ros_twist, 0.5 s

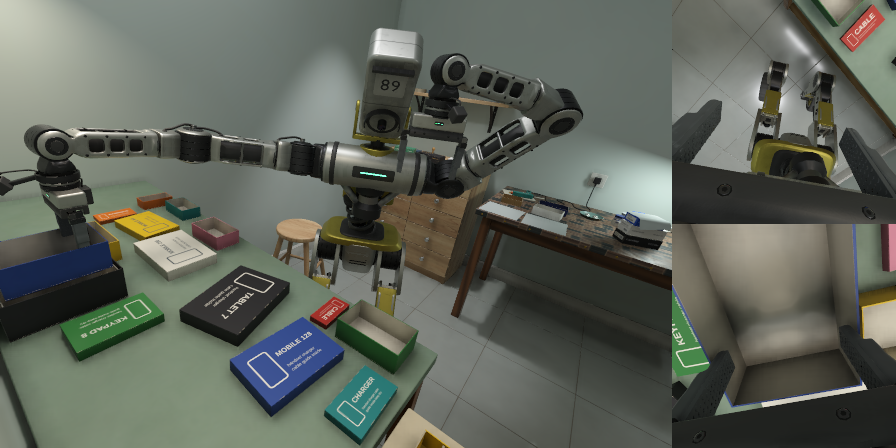R 443 -627 141, 0 1 -100, -52 -85 0, 98. L 255 113 354, 0 0 -100, 0 -100 0, 110. Base. Camera 1002 -29 526, -91 -6 -41, -12 99 11

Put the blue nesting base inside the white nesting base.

right_twist: {linear: {x: 0.000, y: 0.000, z: -0.128}, angular: {x: 0.00, y: 0.00, z: 0.00}}
right_gripper: {position: 0.102}
left_twist: {linear: {x: 0.000, y: 0.000, z: 0.000}, angular: {x: 0.00, y: 0.00, z: 0.00}}
left_gripper: {position: 0.110}
cmd_vel: {linear: {x: 0.000, y: 0.000}, angular: {z: 0.000}}
